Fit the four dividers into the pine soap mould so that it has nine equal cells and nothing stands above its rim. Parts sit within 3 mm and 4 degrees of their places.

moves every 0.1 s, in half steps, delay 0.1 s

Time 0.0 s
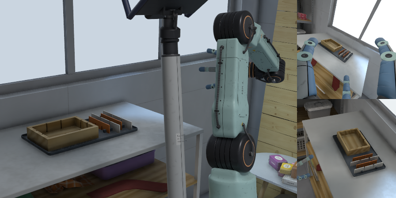C517 R557592654406507534535518592142t500418647i571541647m429541647e564544579

hold
B504501505
B512505518
B524510534
B535514550
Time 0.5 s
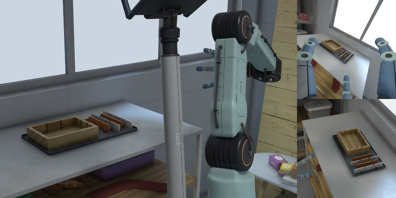C517 R545592659404507527528518594142t500418647i571541647m429541647e560544583

B542517560
B546519566
B546520566
B543519562
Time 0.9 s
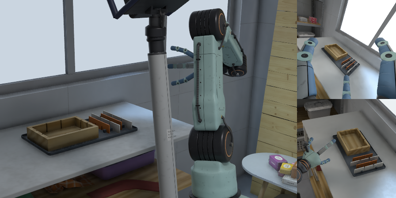C517 R511592670401507508509519598142t500418647i571541647m429541647e541544597

B536515552
B526511539
B514506521
hold
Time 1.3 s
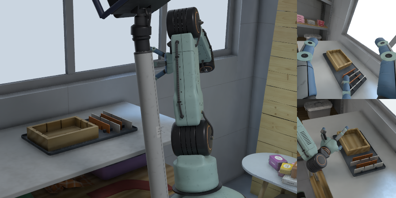C517 R492593672400507498499519598142t500418647i571541647m429541647e527544604

hold
hold
hold
hold
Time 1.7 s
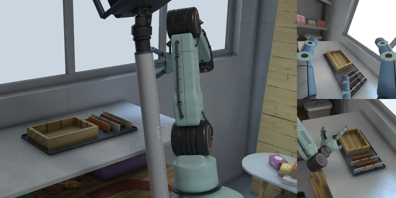C517 R494592672400507498500518598142t500418647i571541647m429541647e527544604

hold
hold
R491520507493502491500t500511500i491495500m509495500
R478542518486504482500t500512500i490494500m510494500
R469564527479506471500t500511500i491495500m509495500
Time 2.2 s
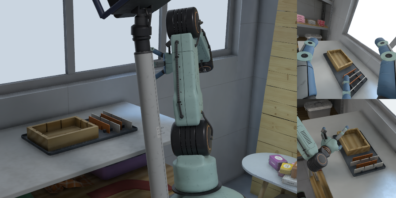C517 R492596673401512499502522597135t500424647i566538647m434538647e527545604

R462584533472508460500t500507499i491495499m509495499
R457606541470514450500t500506500i491495500m509495500
R455616551472522443500t500505500i491495500m509495500
R458606561479530437500t500506500i490494500m510494500
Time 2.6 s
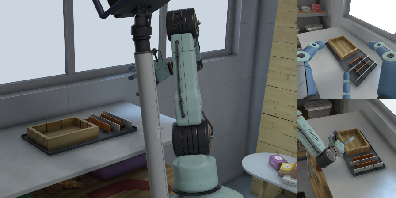C517 R483617681409542501519539590111t500435647i554531647m446531647e525546608

R458586572490536434500t500507500i490494500m510494500
R453560585505542440500t500508500i490494500m510494500
R447538595519544449500t500508500i490494500m510494500
R446530587528538466500t500508500i490494500m510494500
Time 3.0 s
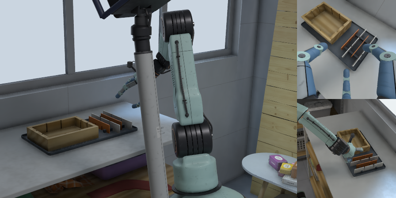C517 R474635699440577520558525578087t500444647i543525647m457524647e521547610

R445530571530530482500t500508500i490494500m511494500
R455526551527522491500t500508500i489494500m511494500
R468518533520516497500t500511500i489494500m511494500
R484510515t500512500i489494500m511494500
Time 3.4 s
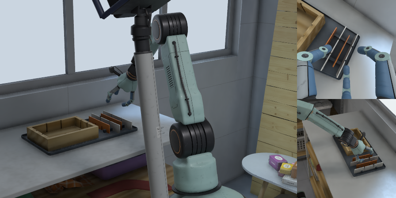C517 R464641715457577547575501566058t500456647i529517647m472516647e516550614

R495502502504502500500t500512500i489494500m511494500
Rt500513500i493496500m507496500
R500500500t500513500i495497500m505497500
Rt500513500i496498500m504498500
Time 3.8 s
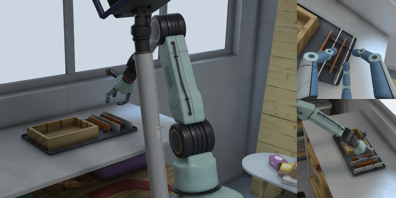C517 R463642715458577549576500565034t500470647i519511647m481511647e515550614

Rt500503499i494497498m506497498
R502500501t500510495i484491492m515491492
Rt500504499i496497498m504497498
Rt500510497i491495495m509495495
